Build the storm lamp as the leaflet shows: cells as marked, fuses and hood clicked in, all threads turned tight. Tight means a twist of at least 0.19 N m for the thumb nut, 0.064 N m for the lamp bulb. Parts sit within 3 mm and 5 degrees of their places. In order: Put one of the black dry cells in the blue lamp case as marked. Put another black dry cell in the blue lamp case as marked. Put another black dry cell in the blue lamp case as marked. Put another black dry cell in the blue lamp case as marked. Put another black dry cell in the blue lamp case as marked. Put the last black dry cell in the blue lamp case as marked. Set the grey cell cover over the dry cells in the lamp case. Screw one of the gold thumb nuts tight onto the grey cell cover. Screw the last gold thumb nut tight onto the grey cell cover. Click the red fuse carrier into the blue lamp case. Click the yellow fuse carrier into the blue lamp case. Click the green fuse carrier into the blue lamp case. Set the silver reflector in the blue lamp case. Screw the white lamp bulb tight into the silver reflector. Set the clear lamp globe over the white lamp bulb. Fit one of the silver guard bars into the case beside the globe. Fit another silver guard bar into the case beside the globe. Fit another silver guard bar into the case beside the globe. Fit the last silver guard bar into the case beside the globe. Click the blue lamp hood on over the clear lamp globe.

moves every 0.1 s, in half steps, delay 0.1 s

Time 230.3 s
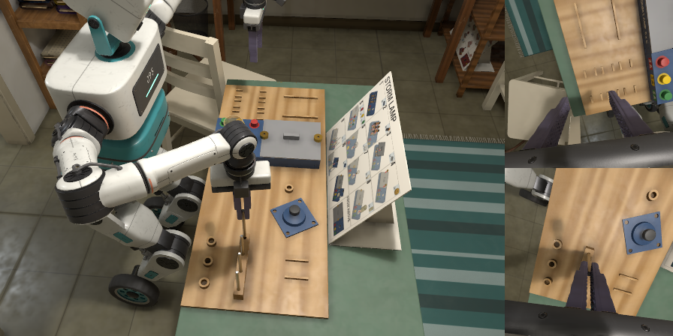C550 R495726400501600500600499506006e429655366 L505718554500600500480500402071e460667612

R484420589500486500500
R479444610501484502500e522454546
R478464618501482502500e529456553
R477478624500480500500e533462555
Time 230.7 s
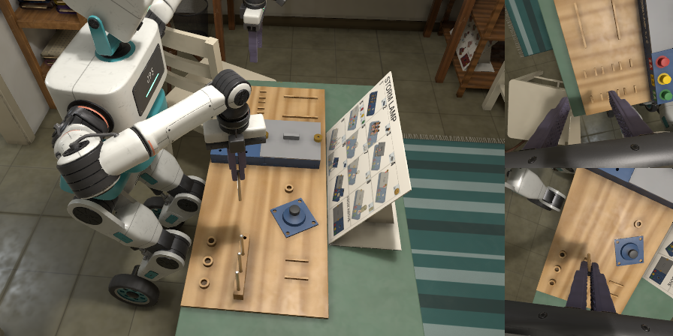C550 R492705418501600499599500515006e432645374 L505718554500600500480500402071e460667612

R478484625502480499500e537466560
R477488627503480500500e537470567
R477488627503480500500
R478488625503480500500
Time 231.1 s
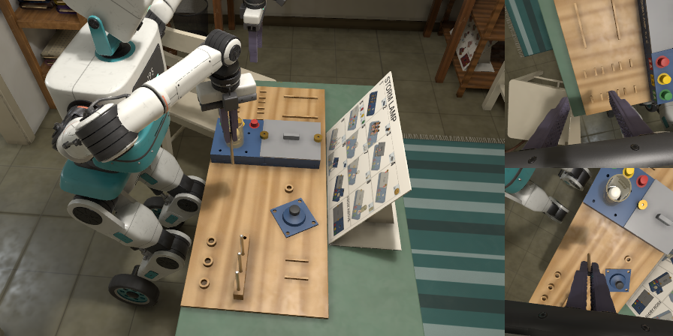C550 R487701445501600499595500530006e440637387 L505718554500600500480500402071e460667612

R478488625503480500500
R478492628502480499500
R478498628502480499500
R477516621501480502500
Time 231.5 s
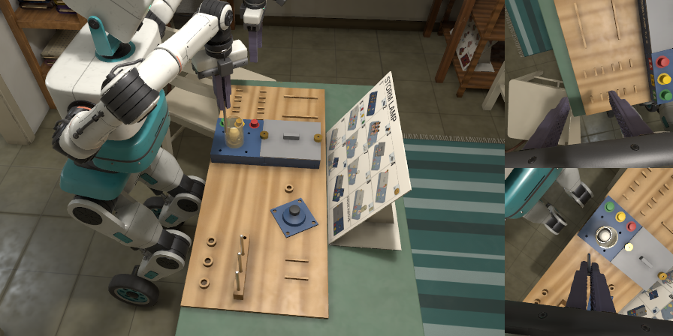C550 R483699469500600499590500543006e448632407 L505718554500600500480500402071e460667612

R481538609503482500500
R488574568502490499500
R496598525
R500594503
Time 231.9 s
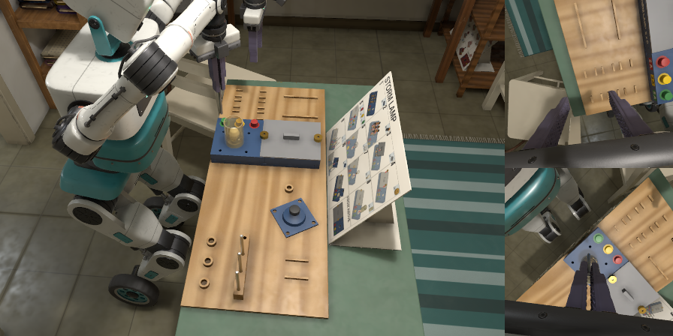C550 R478707495500600499584500555006e454633425 L505718554500600500480500402071e460667612

R502568499
R502536499
hold
hold
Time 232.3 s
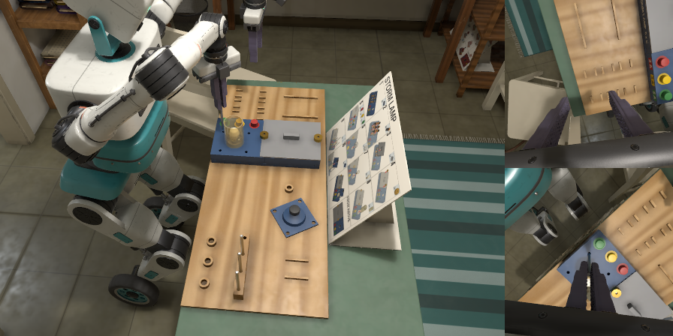C550 R478723496500600500584500555006e458638425 L505718554500600500480500402071e460667612

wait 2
R500500500
R502504499
R504508499501500502500
R502512499
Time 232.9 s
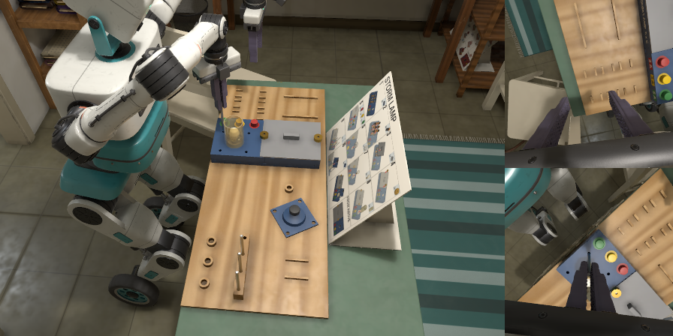C550 R478723495501600500584500555006e458638425 L505718554500600500480500402071e460667612

R500510500
R500510500
R500512500
R500512500
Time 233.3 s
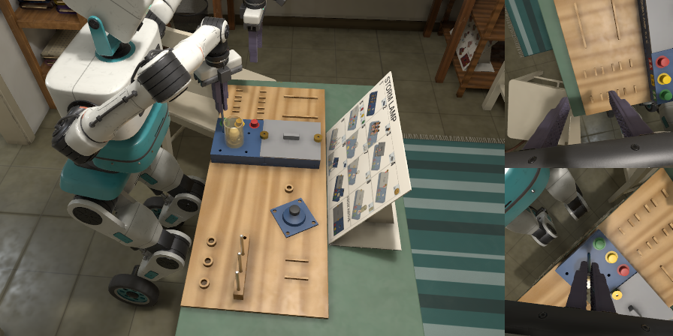C550 R478725495500600500584500555006e459639425 L505718554500600500480500402071e460667612

R500512500
R500510500
R500510500
R500510500
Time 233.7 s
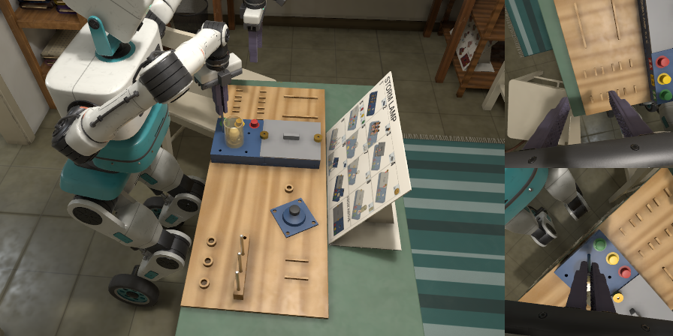C550 R478728495500600500584500555006e459640426 L505718554500600500480500402071e460667612

R500510500
hold
hold
R500500500
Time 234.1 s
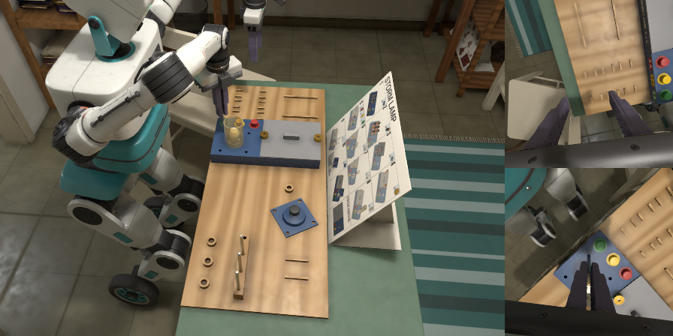C550 R478730495500600500584500555006e460640426 L505718554500600500480500402071e460667612

hold
R500500500500500500518
hold
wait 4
R500494500
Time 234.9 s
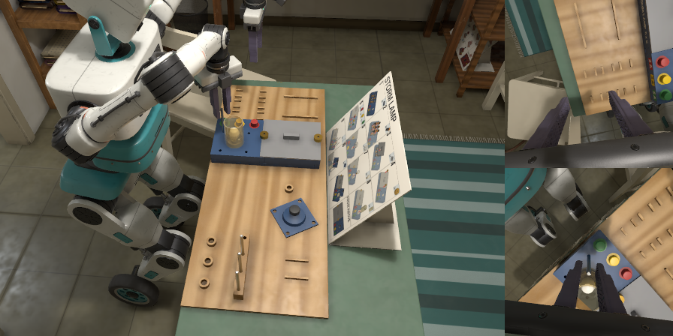C550 R478730495500600500584500555024e460640426 L505718554500600500480500402071e460667612

R500468500
R502440496500498500500
R505426474500486500500 L500500500
R508430444498472501500
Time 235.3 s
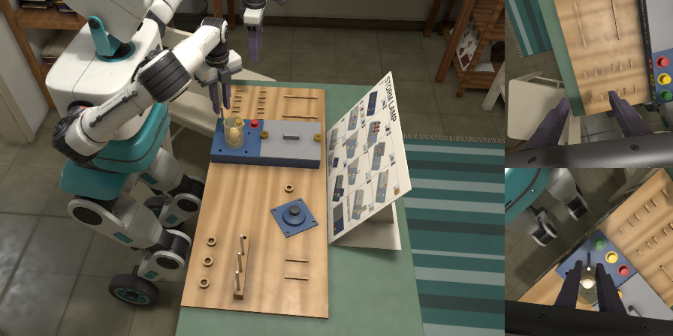C550 R478725495500600500584500555024e458638425 L505718554500600500480500402071e460667612

R513458411500456500500
R516490387500444500500e484518395
R519510374498440501500
R519516374498440501500
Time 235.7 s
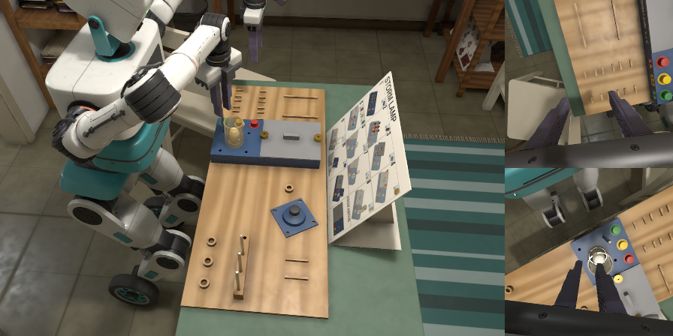C550 R481714477500600501563499578024e455639407 L505718554500600500480500402071e460667612

R519518374498438501500
R518518373497438500500
R517518375499438498500
R517518375500438500500e453548423
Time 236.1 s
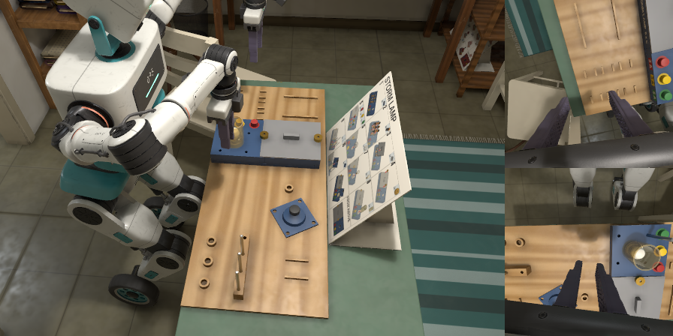C550 R485717450500600500521500598024e449649384 L505718554500600500480500402071e460667612

R519518374498440501500e450544432
R519518374497440500500e450544442
R519518374497438500500e450544450
R520518376497438500500e452538458
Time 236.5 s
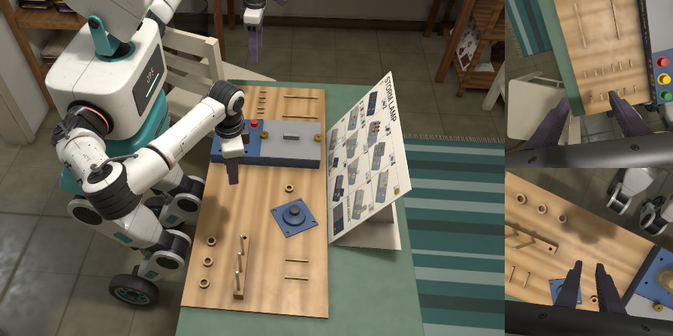C550 R489721422500600501476499597024e437660368 L505718554500600500480500402071e460667612

R518518380498440501500
R517516388498444501500
R515512409499456498500
R511508434499468498500
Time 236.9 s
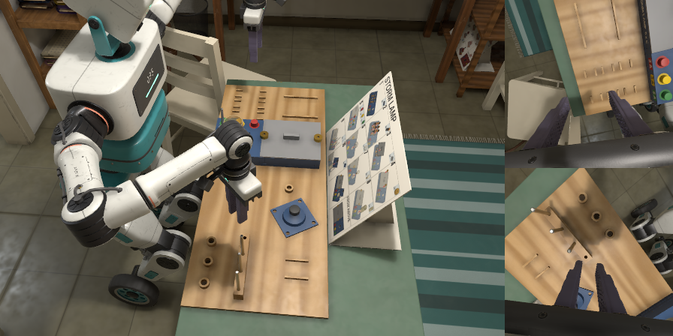C550 R493725396499600501436499577024e428668360 L505718554500600500480500402071e460667612

R507504465497482500500
hold
hold
hold
